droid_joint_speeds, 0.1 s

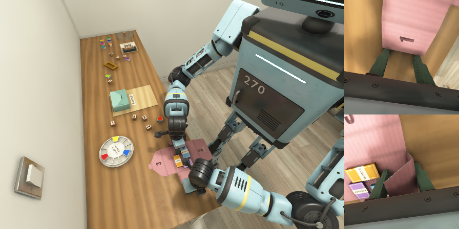R joints 46 28 -59 101 -136 96 71, 393 -138 813, 0 0 -100, -25 -97 -1, 47. L joints 61 19 -73 86 -129 90 -43, 441 78 814, 2 3 -100, -97 26 -1, 48. Torso joints 504. Base. Camera 621 171 1573, -34 -51 -79, -83 55 0

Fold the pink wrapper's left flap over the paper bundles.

[0.00, 0.00, 0.00, 0.00, 0.00, 0.00, 0.00, 0.56, 0.00, -0.06, -0.02, -0.03, -0.01, 0.01, 0.03, 0.56, 0.000, 0.000, 0.000, 0.00]
